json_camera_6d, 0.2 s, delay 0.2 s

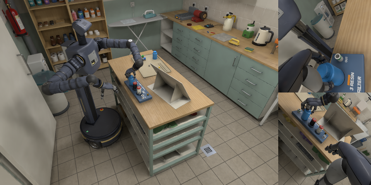R -234 14 1329, 6 77 63, 78 -43 46, 96, tips 15 -12 123, 21 106 124, 4 106 125, -13 107 122, -28 104 102. L -80 -147 1716, 4 77 64, 91 24 -34, 51, tips 16 -12 125, 24 -78 125, 6 -78 125, -10 -43 56, -22 -42 51. Base. Camera 1930, -5 -77 -63
{"right": {"position": [-0.234, 0.014, 1.329], "rotation": [-0.625, -0.465, 0.626, 0.778, -0.429, 0.458], "gripper": 0.096, "thumb": [0.015, -0.012, 0.123], "index": [0.021, 0.106, 0.124], "middle": [0.004, 0.106, 0.125], "ring": [-0.013, 0.107, 0.122], "little": [-0.028, 0.104, 0.102]}, "left": {"position": [-0.080, -0.147, 1.716], "rotation": [0.413, -0.592, 0.692, 0.910, 0.239, -0.339], "gripper": 0.051, "thumb": [0.016, -0.012, 0.125], "index": [0.024, -0.078, 0.125], "middle": [0.006, -0.078, 0.125], "ring": [-0.010, -0.043, 0.056], "little": [-0.022, -0.042, 0.051]}, "base": [0.000, 0.000, 0.000]}

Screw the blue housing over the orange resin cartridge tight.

{"right": {"position": [-0.234, 0.014, 1.329], "rotation": [-0.625, -0.465, 0.627, 0.778, -0.429, 0.459], "gripper": 0.096, "thumb": [0.015, -0.012, 0.123], "index": [0.021, 0.106, 0.124], "middle": [0.004, 0.106, 0.125], "ring": [-0.013, 0.107, 0.122], "little": [-0.028, 0.104, 0.102]}, "left": {"position": [-0.080, -0.149, 1.715], "rotation": [0.356, -0.605, 0.712, 0.934, 0.201, -0.296], "gripper": 0.063, "thumb": [0.016, -0.005, 0.124], "index": [0.024, -0.086, 0.125], "middle": [0.006, -0.086, 0.125], "ring": [-0.010, -0.043, 0.057], "little": [-0.022, -0.042, 0.052]}, "base": [0.000, 0.000, 0.000]}
